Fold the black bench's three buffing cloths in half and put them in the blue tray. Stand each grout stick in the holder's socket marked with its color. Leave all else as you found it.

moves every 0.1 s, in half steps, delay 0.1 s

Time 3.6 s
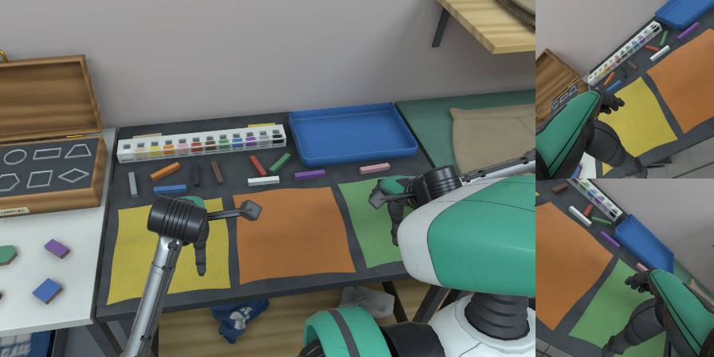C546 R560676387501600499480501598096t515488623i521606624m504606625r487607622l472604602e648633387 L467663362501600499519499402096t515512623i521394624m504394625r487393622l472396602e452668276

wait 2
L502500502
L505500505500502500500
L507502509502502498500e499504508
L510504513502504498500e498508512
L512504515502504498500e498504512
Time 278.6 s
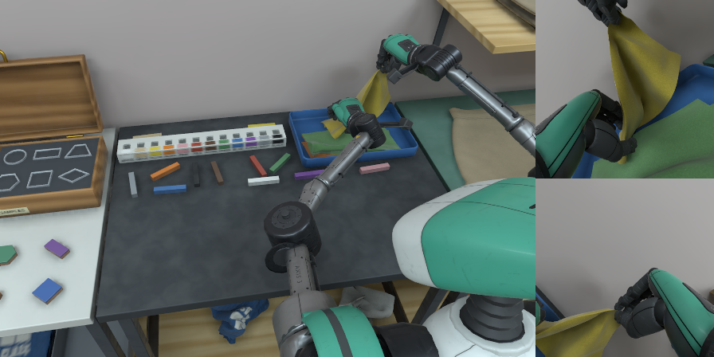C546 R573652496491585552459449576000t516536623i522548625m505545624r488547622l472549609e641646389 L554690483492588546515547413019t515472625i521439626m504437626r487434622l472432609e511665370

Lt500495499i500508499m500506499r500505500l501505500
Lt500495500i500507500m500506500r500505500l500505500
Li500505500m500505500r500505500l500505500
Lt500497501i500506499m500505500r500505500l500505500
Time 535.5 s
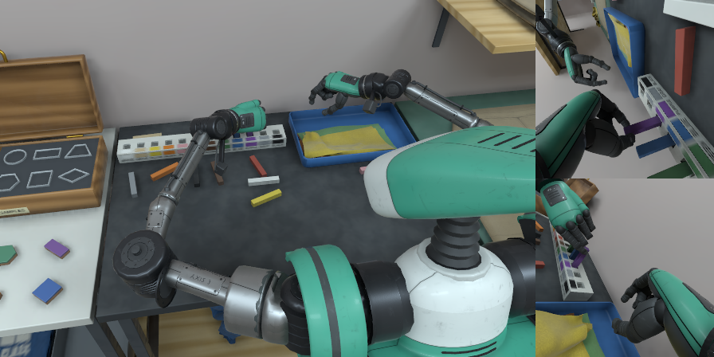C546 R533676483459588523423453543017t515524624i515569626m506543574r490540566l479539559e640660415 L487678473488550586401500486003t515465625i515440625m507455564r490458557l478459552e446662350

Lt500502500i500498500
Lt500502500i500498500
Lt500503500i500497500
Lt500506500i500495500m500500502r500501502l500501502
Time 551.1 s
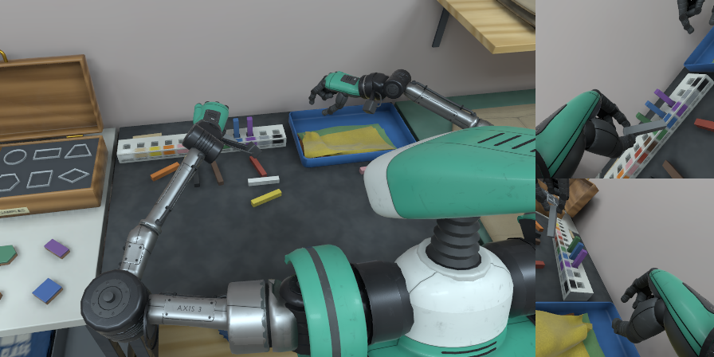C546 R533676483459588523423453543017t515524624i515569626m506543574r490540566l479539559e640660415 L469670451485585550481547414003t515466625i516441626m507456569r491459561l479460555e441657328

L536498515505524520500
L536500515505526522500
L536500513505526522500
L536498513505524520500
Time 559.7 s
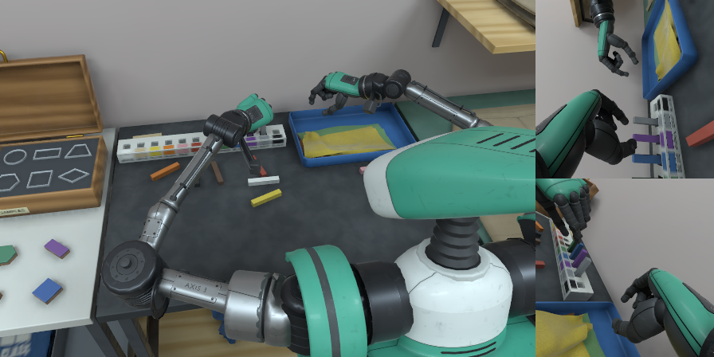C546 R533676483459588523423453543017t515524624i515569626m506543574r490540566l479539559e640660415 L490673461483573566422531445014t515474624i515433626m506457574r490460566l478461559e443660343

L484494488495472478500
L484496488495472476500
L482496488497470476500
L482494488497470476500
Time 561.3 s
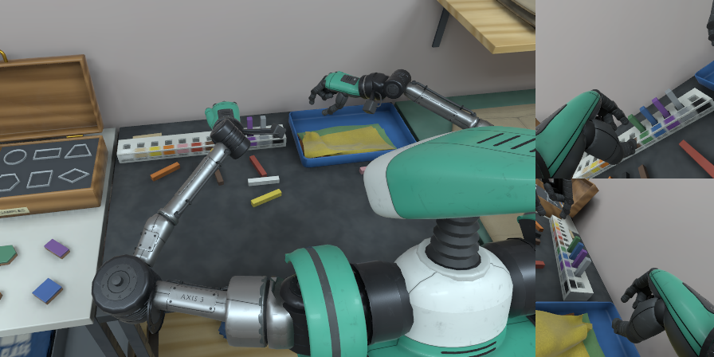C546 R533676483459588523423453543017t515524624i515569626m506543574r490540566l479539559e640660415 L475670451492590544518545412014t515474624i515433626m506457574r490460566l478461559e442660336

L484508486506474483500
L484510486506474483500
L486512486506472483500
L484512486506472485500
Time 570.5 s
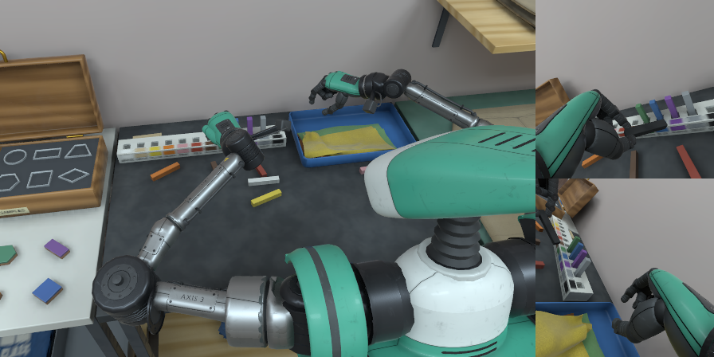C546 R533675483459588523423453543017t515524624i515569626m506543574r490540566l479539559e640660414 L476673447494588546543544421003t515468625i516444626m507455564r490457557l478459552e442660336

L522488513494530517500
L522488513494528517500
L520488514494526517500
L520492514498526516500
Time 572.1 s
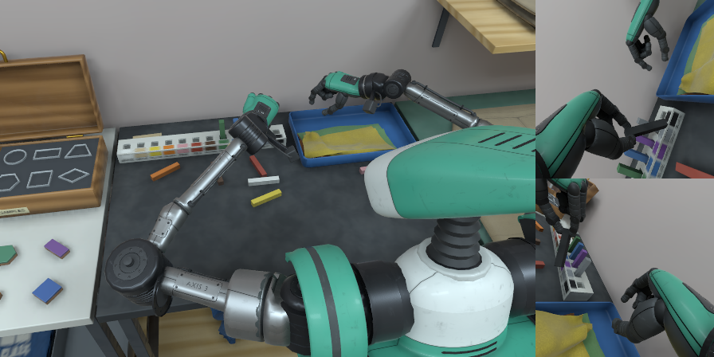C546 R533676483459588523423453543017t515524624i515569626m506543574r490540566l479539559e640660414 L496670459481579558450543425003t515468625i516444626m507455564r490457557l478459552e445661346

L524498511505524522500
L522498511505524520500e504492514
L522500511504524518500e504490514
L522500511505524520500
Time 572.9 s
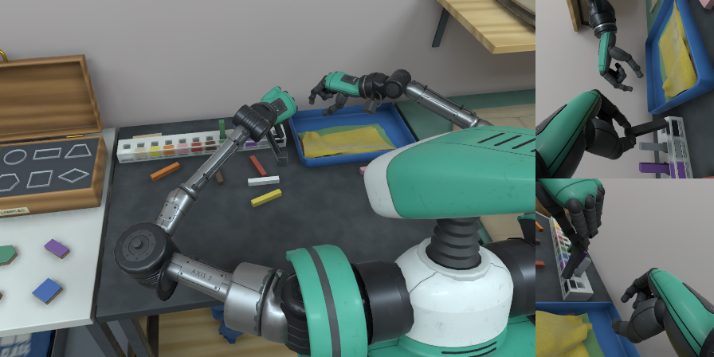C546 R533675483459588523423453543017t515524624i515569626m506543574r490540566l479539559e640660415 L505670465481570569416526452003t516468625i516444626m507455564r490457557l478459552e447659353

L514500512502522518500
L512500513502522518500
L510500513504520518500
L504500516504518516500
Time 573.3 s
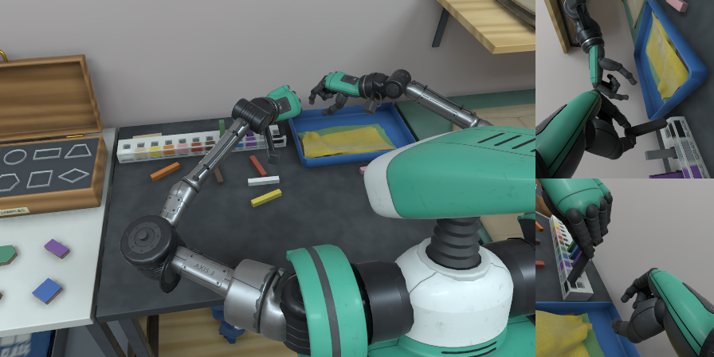C546 R533676483459588523423453543017t515524624i515569626m506543574r490540566l479539559e640660415 L507670469484565574407514467003t516468625i516444626m507455564r490457557l478459552e449659357

L498504518502518514500
L495506523502518514500
L495508523502516514500
L495508521504514512500
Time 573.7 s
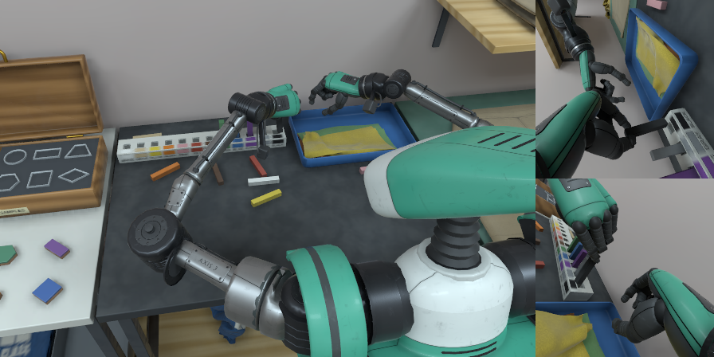C546 R533676483459588523423453543017t515524624i515569626m506543574r490540566l479539559e640660415 L507671473487563576403506478003t516468625i516444626m507455564r490457557l478459552e451659361

L496506517503510510500
L497502510501506506500
hold
hold
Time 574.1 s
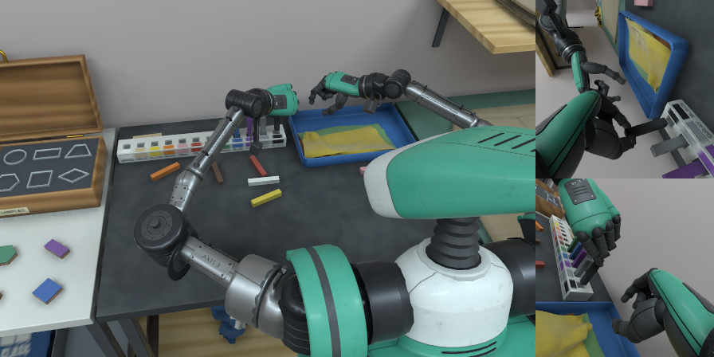C546 R533676483459588523423453543017t515524624i515569626m506543574r490540566l479539559e640660415 L506672476488562578401500485003t516468625i516444626m507455564r490457557l478459552e453660364

hold
L500500498
L500504498500502502500
L498504498
L498504498498502502500
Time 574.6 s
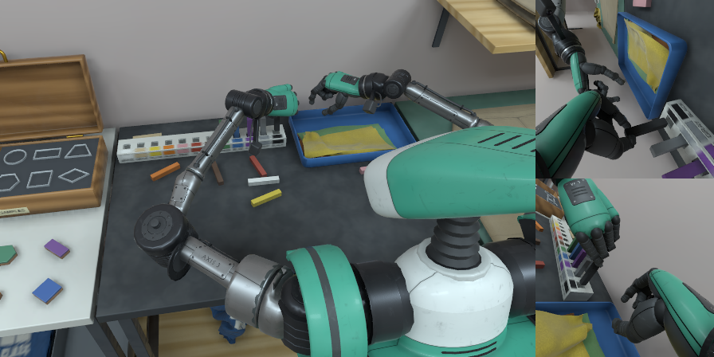C546 R533676483459588523423453543017t515524624i515569626m506543574r490540566l479539559e640660415 L506673476488561578401499486003t516468625i516444626m507455564r490457557l478459552e453660364

hold
L500502500500502502500
L500502500
hold
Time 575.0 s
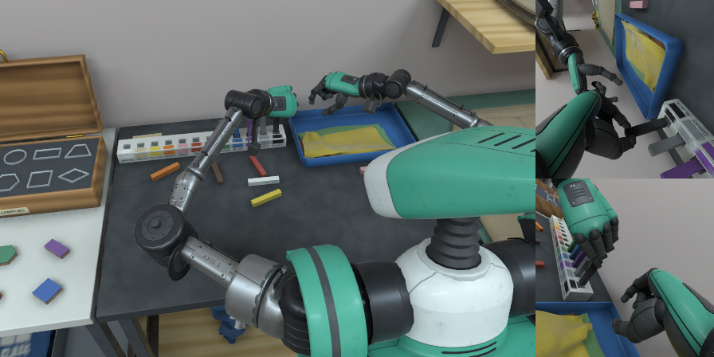C546 R533676483459588523423453543017t515524624i515569626m506543574r490540566l479539559e640660415 L506673476489561578401498487004t516468625i516444626m507455564r490457557l478459552e453660364

hold
L502500498
hold
L502504500
L500506500
L500506498
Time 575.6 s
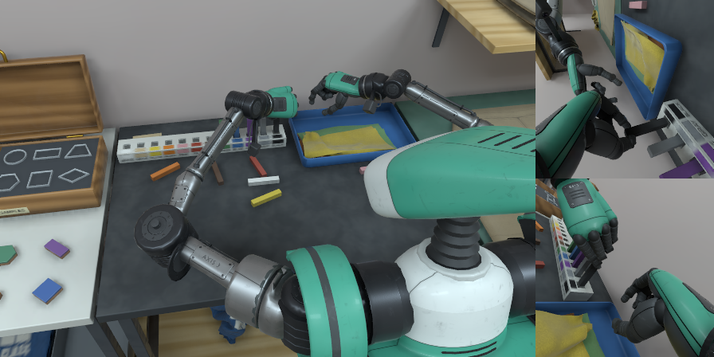C546 R533676483459588523423453543017t515524624i515569626m506543574r490540566l479539559e640660415 L506674476489562578401498487004t516468625i516444626m507455564r490457557l478459552e453661364

L500506498
L502506500
L502508500
L500508500
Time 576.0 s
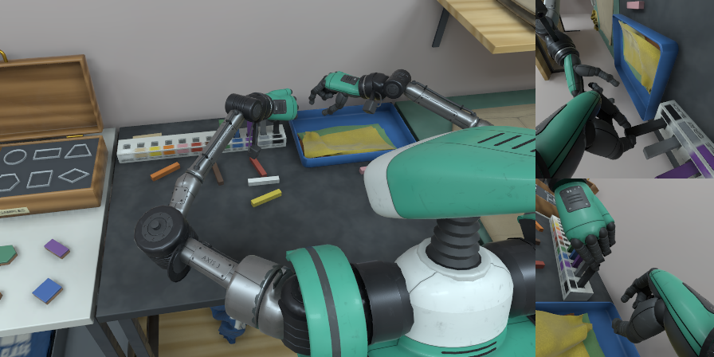C546 R533676483459588523423453543017t515524624i515569626m506543574r490540566l479539559e640660415 L506676476489562578401498487004t516468625i516444626m507455564r490457557l478459552e453661364

L500508500
L500506498
L500506498
hold
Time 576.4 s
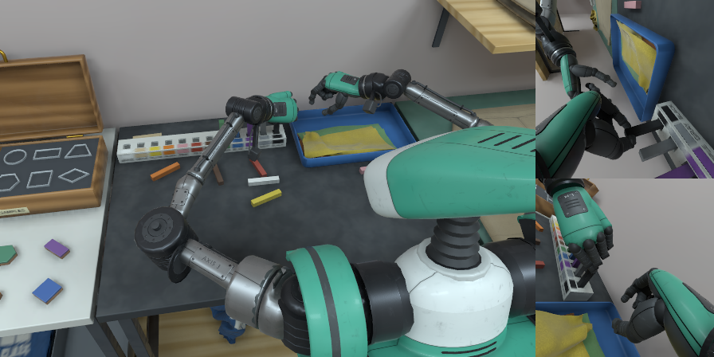C546 R533676483459588523423453543017t515524624i515569626m506543574r490540566l479539559e640660415 L506678476489561578401498487004t516468625i516444626m507455564r490457557l478459552e453662363

hold
hold
Lt500496499i501505499
Lt501500500i500501500
Lt500501500i500499500
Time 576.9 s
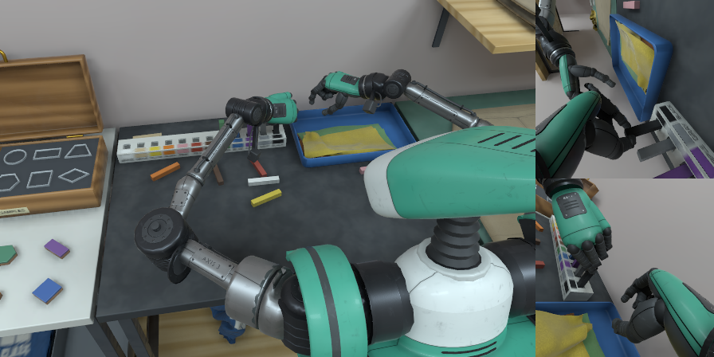C546 R533676483459588523423453543017t515524624i515569626m506543574r490540566l479539559e640660415 L506678476488562578401498487004t516468625i516443626m507455564r490457557l478459552e453662363

Lt500502500i500499500
Lt500502500i500498500
Lt500502500i500497500
Lt500506500i499490499m500500502r500502503l500501502
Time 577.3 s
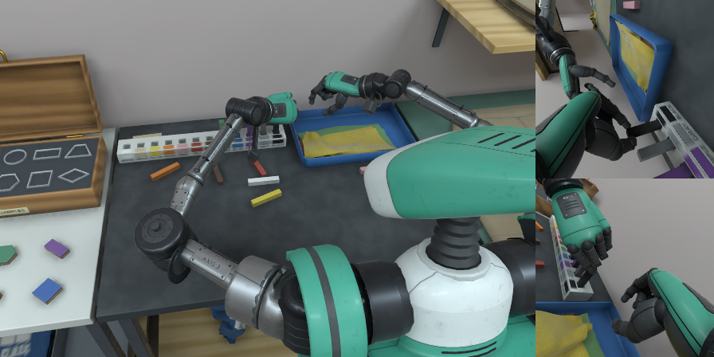C546 R533676483459588523423453543017t515524624i515569626m506543574r490540566l479539559e640660415 L506678476489562578401498487007t516471625i516442627m507455564r490457557l478459552e453662363

Lt500504500i499492499m500499504r500502504l500500503
Lt499501499m500500505r500501503l500501504
Lt500498500m500501507r500500502
Lm500502504r500500502
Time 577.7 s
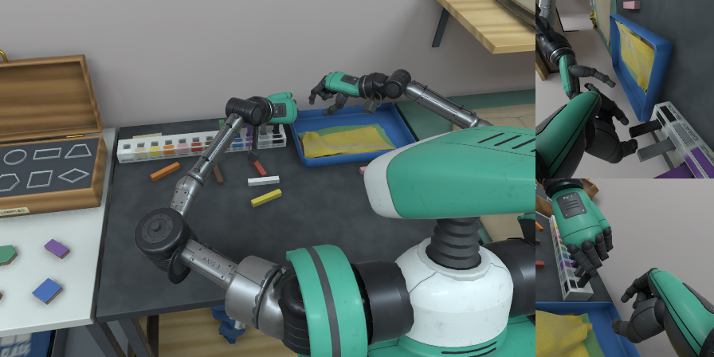C546 R533676483459588523423453543017t515524624i515569626m506543574r490540566l479539559e640660415 L506678476489561578401498487016t515475625i515433626m507455568r490459561l478459555e453662363

Lt500499500i500501500m500501504r500500502l500500502
Lr500500502
Lr500500502
Lr500500502l501500501
Lr500500502
hold
Ll500501501
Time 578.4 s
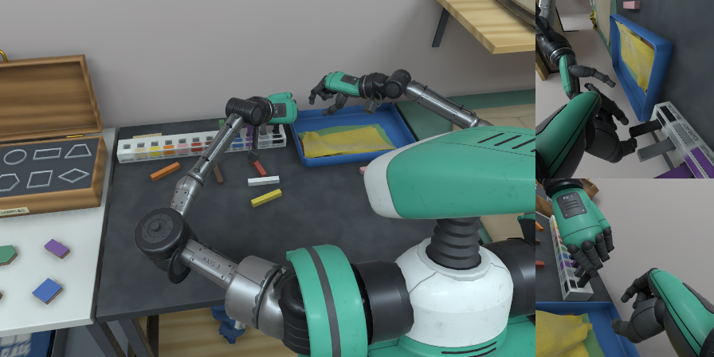C546 R533676483459588523423453543017t515524624i515569626m506543574r490540566l479539559e640660415 L506678476489562578401498487013t515473624i515434626m507457574r490459566l479460559e453662363

hold
L501498496t500501500i500499500
L503494490
L502490486
L502486482e490488487
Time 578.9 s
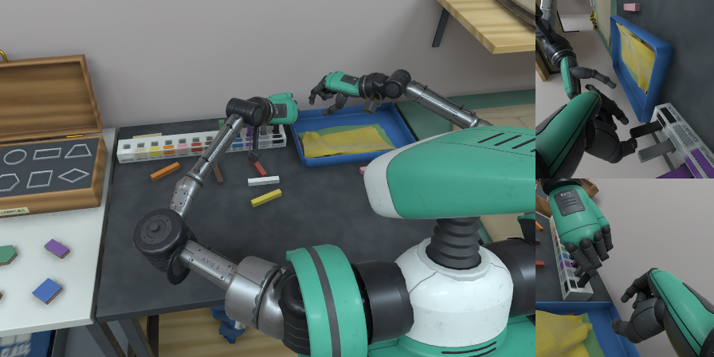C546 R533676483459588523423453543017t515524624i515569626m506543574r490540566l479539559e640660415 L507677474488561578401498487014t515474624i515433626m507457574r490459566l478461559e452662363

L503486479
L503488479
L502490482499498496500
L498492484499492492500
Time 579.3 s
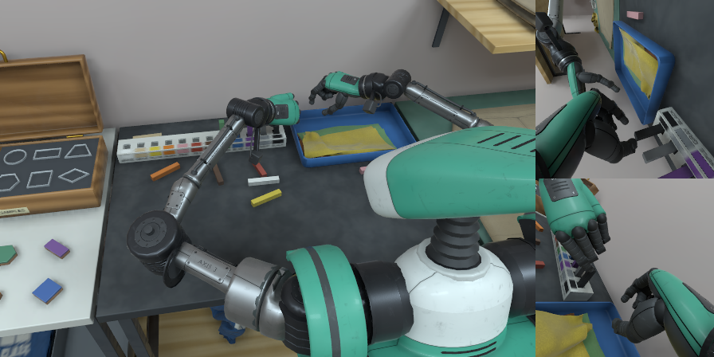C546 R533676483459588523423453543017t515524624i515569626m506543574r490540566l479539559e640660415 L507675470489562578401499486014t515474624i515433626m507457574r490459566l478461559e450660359

L494494487496488488500
L492494489496484486500
L492494489498482486500
L492496489498482486500
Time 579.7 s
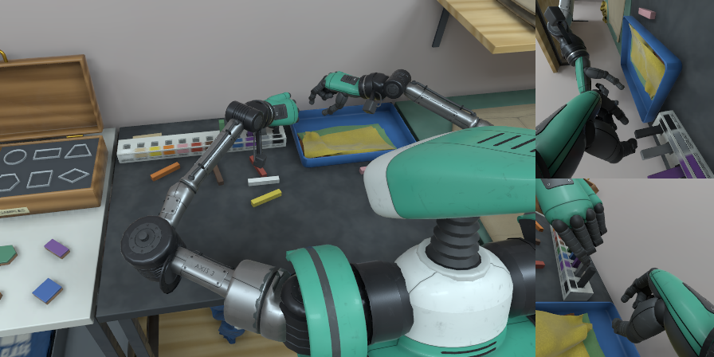C546 R533676483459588523423453543017t515524624i515569626m506543574r490540566l479539559e640660415 L506674467486564576403507477014t515474624i515433626m507457574r490459566l478461559e449660357

L491494489498480484500
L491494489496480482500
L490494487496478482500
L489494489497476480500
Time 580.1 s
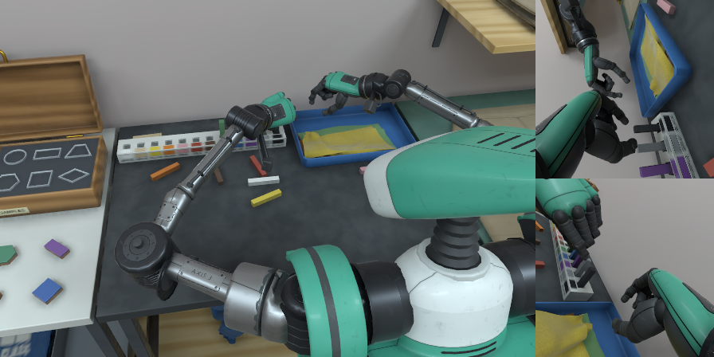C546 R533676483459588523423453543017t515524624i515569626m506543574r490540566l479539559e640660415 L504673465483568572409518462014t515474624i515433626m507457574r490459566l478461559e447660353

L489494489497476480500
L489496489497476480500
L487496490497474480500
L487494490495474478500
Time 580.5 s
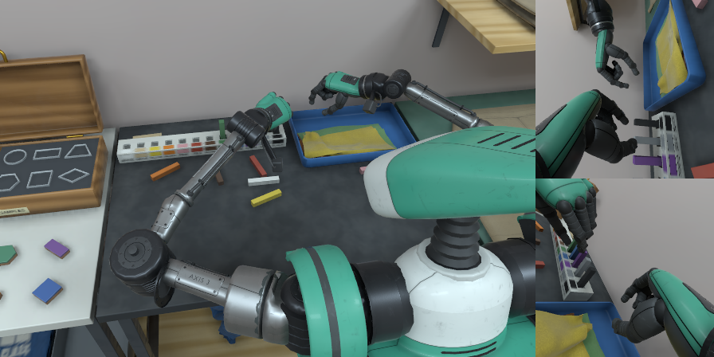C546 R533676483459588523423453543017t515524624i515569626m506543574r490540566l479539559e640660415 L500672462480572566424531443014t515474624i515433626m507457574r490459566l478461559e445660349

L487494490495474476500
L487496490495472478500
L487496490497472478500
L486496488497472476500e497496490
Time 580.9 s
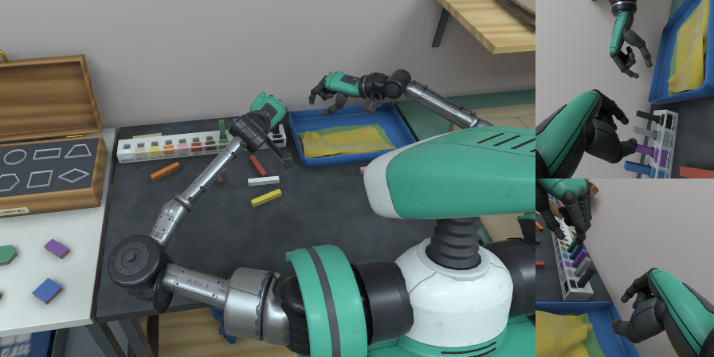C546 R533676483459588523423453543017t515524624i515569626m506543574r490540566l479539559e640660415 L498671460480577560440539430014t515474624i515433626m507457574r490459566l478461559e445661347

L484496488495472476500
L485494490495472478500
L487496490495472478500
L487496490497472476500
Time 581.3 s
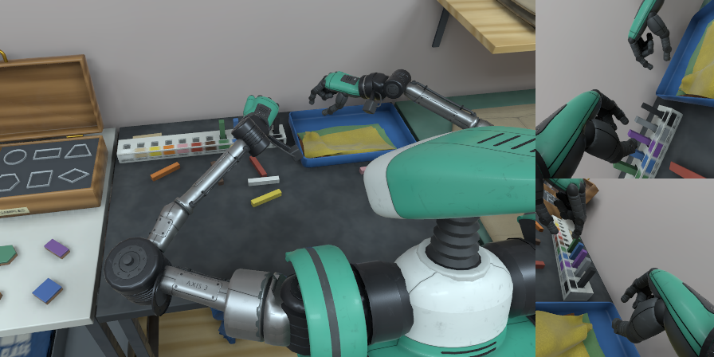C546 R533675483459588523423453543017t515524624i515569626m506543574r490540566l479539559e640660415 L495671457482582554464545418014t515474624i515433626m507457574r490459566l478461559e444661346

L485496490497472476500
L485496490495472478500
L487496490495474478500
L487496490495474478500
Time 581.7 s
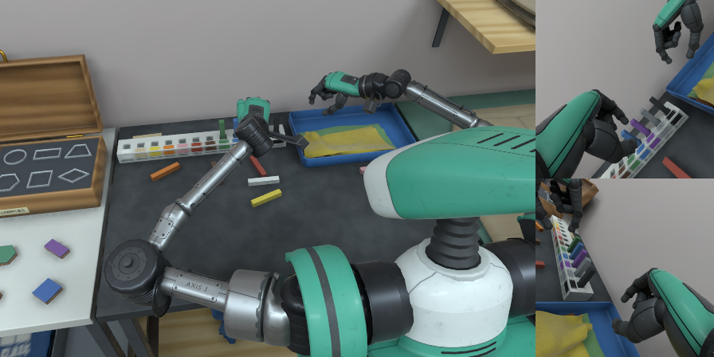C546 R533675483459588523423453543017t515524624i515569626m506543574r490540566l479539559e640660415 L491670455487587548493547412014t515474624i515433626m507457574r490459566l478461559e444661345

L486496488495474480500
L486498488495474480500
L487500490499474480500
L489504489504474483500
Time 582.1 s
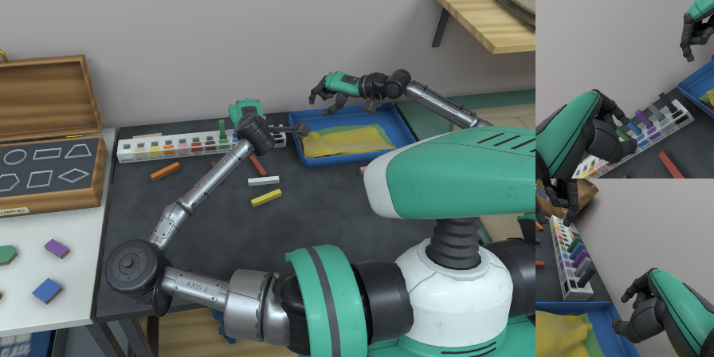C546 R533675483459588523423453543017t515524624i515569626m506543574r490540566l479539559e640660415 L488670452492590544518544412014t515474624i515433626m507457574r490459566l478461559e444662345

L488506487506472485500
L488508485508470485500
L488510485508470485500
L486512486506470485500e500502500
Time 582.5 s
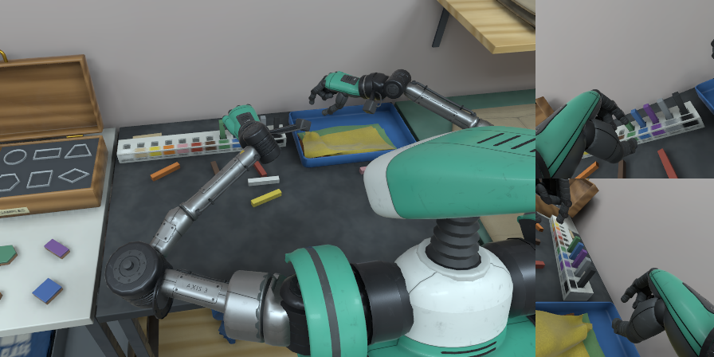C546 R533676483459588523423453543017t515524624i515569626m506543574r490540566l479539559e640660415 L486672449493588547542546422014t515474624i515433626m507457574r490459566l478461559e444663345

L486514486506470483500e503502504
L486512486508468483500e503506506
L488514487508468485500
L488514487508468485500
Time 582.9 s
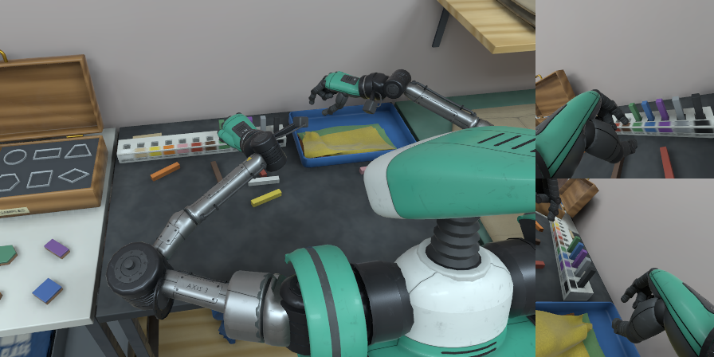C546 R533676483459588523423453543017t515524624i515569626m506543574r490540566l479539559e640660415 L483674447492586550562543435014t515474624i515433626m507457574r490459566l478461559e445664345

L486516486508468483500
L486516486506468483500
L486516486506468483500
L486516486508468483500
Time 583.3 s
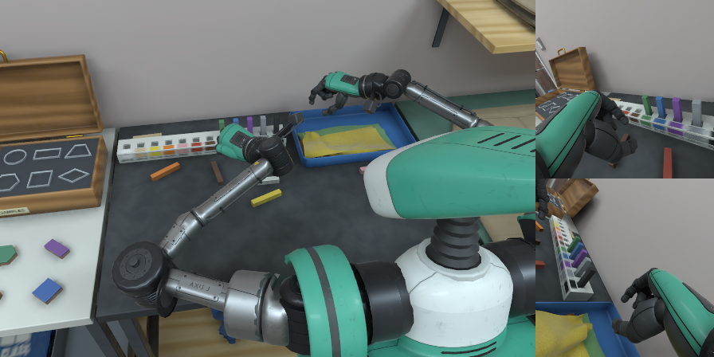C546 R533675483459588523423453543017t515524624i515569626m506543574r490540566l479539559e640660415 L479678444491584553583536458014t515474624i515433626m507457574r490459566l478461559e446667348

L486516488508468485500
L488516487506468485500
L488516485506470485500
L488514487508470485500e505506509
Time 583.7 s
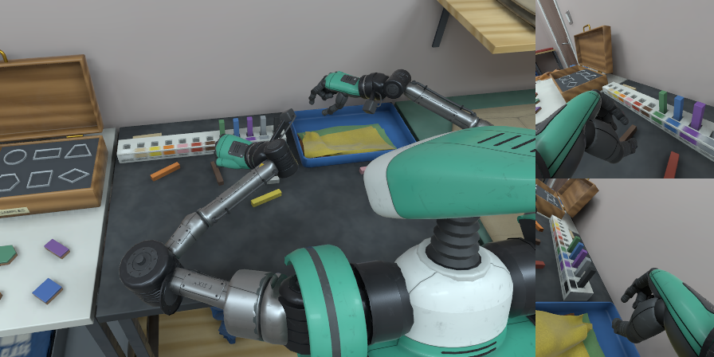C546 R533676483459588523423453543017t515524624i515569626m506543574r490540566l479539559e640660415 L477682441488582555593529478014t515474624i515433626m507457574r490459566l478461559e447670350

L488516487508470485500
L488514487506472485500
L489516489506474485500e503502508
L491514491506474487500e497474508
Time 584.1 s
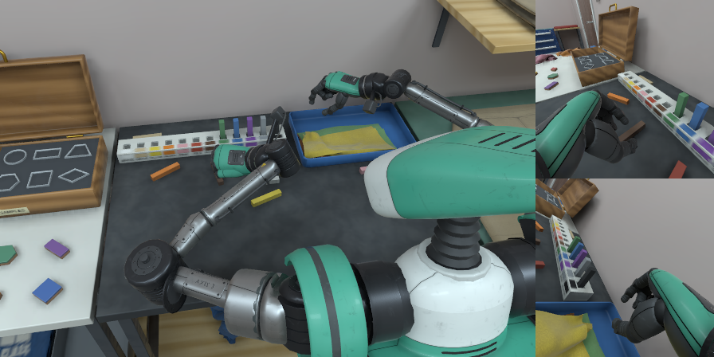C546 R533676483459588523423453543017t515524624i515569626m506543574r490540566l479539559e640660415 L474685438485581557598518500014t515474624i515433626m507457574r490459566l478461559e449672352

L491512489504476487500e493452507
L491510489504478487500e492448503
L491512489504478487500e494460503
L491510489505478489500e496468503
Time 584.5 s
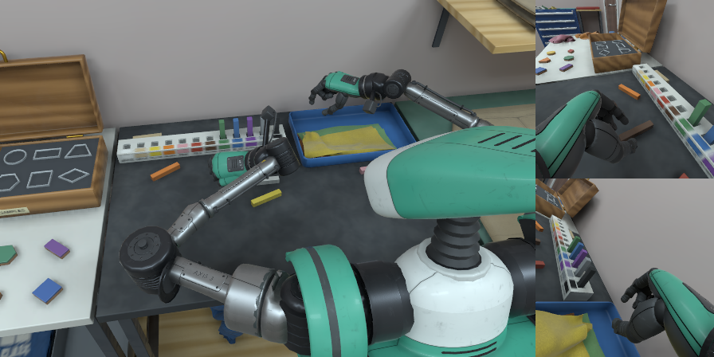C546 R533675483459588523423453543017t515524624i515569626m506543574r490540566l479539559e640660415 L472688436482579558598508519014t515474624i515433626m507457574r490459566l478461559e448664353

L491510491503482490500e498476502
L493506493503484492500e500480502
L497504494503488494500e500486502
hold
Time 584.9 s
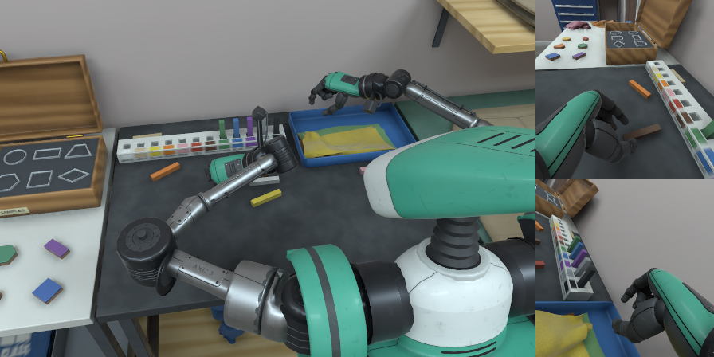C546 R533675483459588523423453543017t515524624i515569626m506543574r490540566l479539559e640660415 L470690434479579558594500533014t515474624i515433626m507457574r490459566l478461559e447657354

L500502500
hold
hold
L500502498
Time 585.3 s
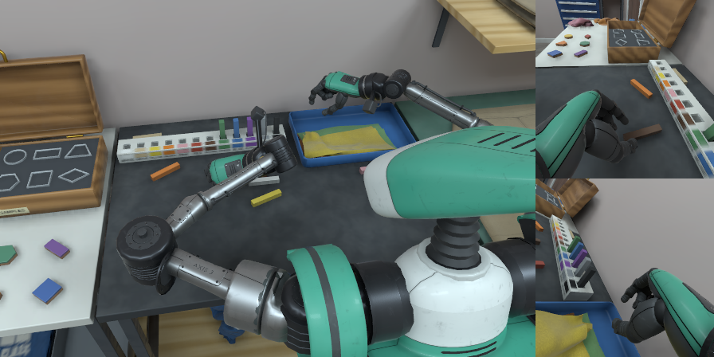C546 R533676483459588523423453543017t515524624i515569626m506543574r490540566l479539559e640660415 L470690435479579558594500533014t515474624i515433626m507457574r490459566l478461559e447657354

L500508500
L500512500
L500514500
L500514498
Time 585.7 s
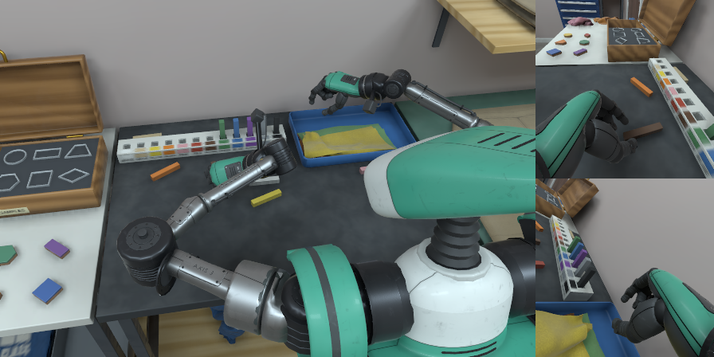C546 R533676483459588523423453543017t515524624i515569626m506543574r490540566l479539559e640660415 L470693435479579558594500533014t515474624i515433626m507457574r490459566l478461559e447658354

L500514498
L500512500
L500510500
L500510500
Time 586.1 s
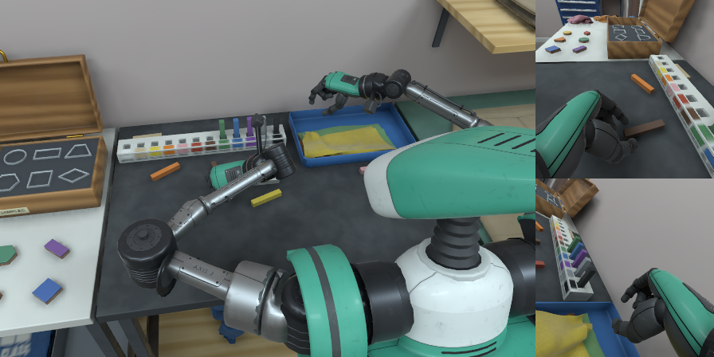C546 R533676483459588523423453543017t515524624i515569626m506543574r490540566l479539559e640660415 L470695435479579558594500533014t515474624i515433626m507457574r490459566l478461559e447659354

L500510500
L500508500
L502506498
hold
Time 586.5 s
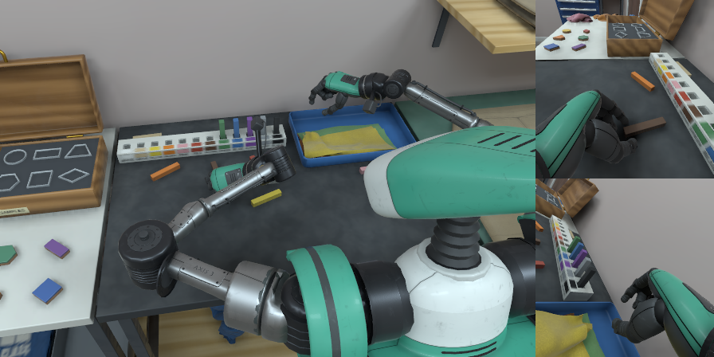C546 R533676483459588523423453543017t515524624i515569626m506543574r490540566l479539559e640660415 L470697435479579558594500533014t515474624i515433626m507457574r490459566l478461559e447660354

L500500500
Lt500497500i500504500
Lt500495500i500506500
Li500506500
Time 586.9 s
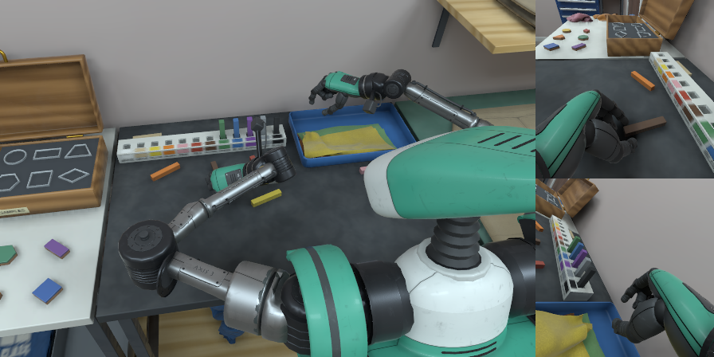C546 R533676483459588523423453543017t515524624i515569626m506543574r490540566l479539559e640660415 L470698435479579558594500533010t515471624i515436626m507457574r490459566l478461559e447660354

Lt500495500i501506500
Lt500496500i501506500
Lt500496500i501506500
Lt500499499i500503499
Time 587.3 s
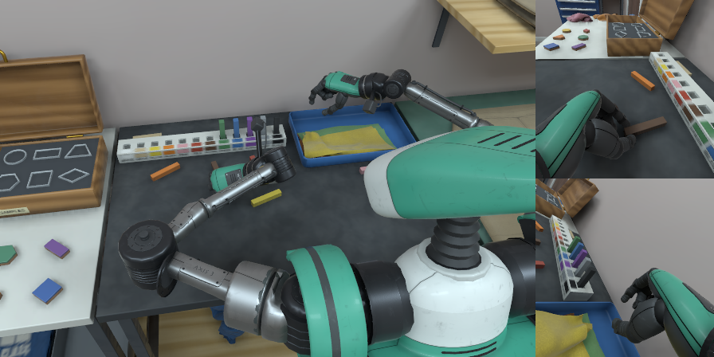C546 R533676483459588523423453543017t515524624i515569626m506543574r490540566l479539559e640660415 L470698435479579558594500533004t515468625i516441626m507457574r490459566l478461559e447660354

Lt500494498i501507497m500500499r500500499l501500499
Lt500492498i501508497m500500497r500500497l501500497
Lt500491498
Lm500500497r500500497l500500497
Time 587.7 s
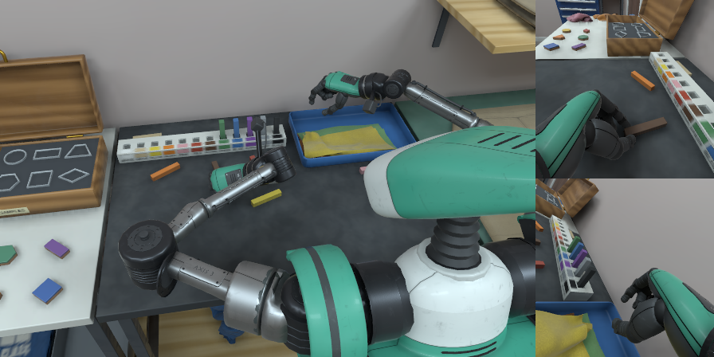C546 R533676483459588523423453543017t515524624i515569626m506543574r490540566l479539559e640660415 L470698435479579558594500533003t515467624i516442626m507457572r490459564l479461557e447660354

Lm500500497r500500497l500500498
Lt501493498m500500497l500499498
Lm500500497r500500497l500499498
hold
Lm500500497r500499498l500499498
hold
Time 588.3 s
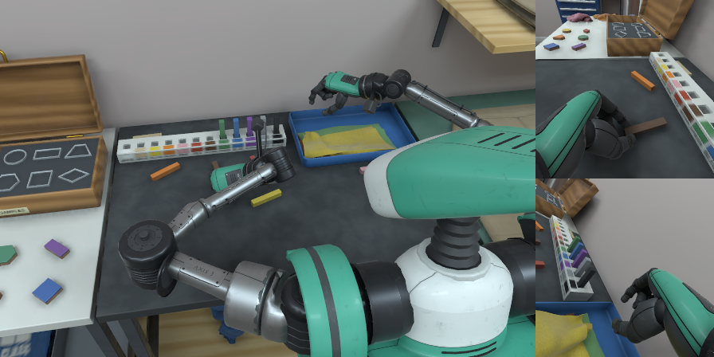C546 R533676483459588523423453543017t515524624i515569626m506543574r490540566l479539559e640660415 L470698435479579558594500533003t515467624i516442626m507456567r490459559l478460553e447660354

hold
L500494498m500499499r499499499
L500486498
L500482500
L500480500
